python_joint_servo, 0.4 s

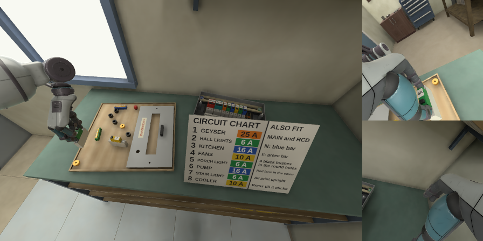R joints 81 112 -41 131 -100 74 -122, 470 -547 410, 0 0 -100, 87 -49 0, 119, tips 21 -14 152, 30 130 154, 6 130 155. L joints 112 73 -103 105 108 -105 -141, 499 468 127, 1 1 -100, 99 11 1, 24, tips 22 -27 153, 22 -87 155, 9 -56 79. Torso joints 470. Base. Head 3 52. Camera 197 4 623, 62 3 -79, 5 -100 0
right.servo_j([1.411, 1.954, -0.724, 2.287, -1.754, 1.286, -2.131])
right.gripper.move(0.119)
right.move_thumb(0.021, -0.014, 0.152)
right.move_index(0.030, 0.130, 0.154)
right.move_middle(0.006, 0.130, 0.155)
left.servo_j([1.960, 1.275, -1.798, 1.836, 1.887, -1.829, -2.456])
left.gripper.move(0.024)
left.move_thumb(0.022, -0.027, 0.153)
left.move_index(0.022, -0.087, 0.155)
left.move_middle(0.009, -0.056, 0.079)
torso.move(0.470)
base.move(0.000, 0.000, 0.000)
head.move(0.051, 0.903)

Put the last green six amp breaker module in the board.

right.servo_j([1.412, 1.955, -0.723, 2.288, -1.753, 1.287, -2.131])
left.servo_j([2.006, 1.220, -1.765, 1.870, 2.132, -1.609, -1.916])
left.gripper.move(0.009)
left.move_thumb(0.023, -0.043, 0.150)
left.move_index(0.024, -0.071, 0.151)
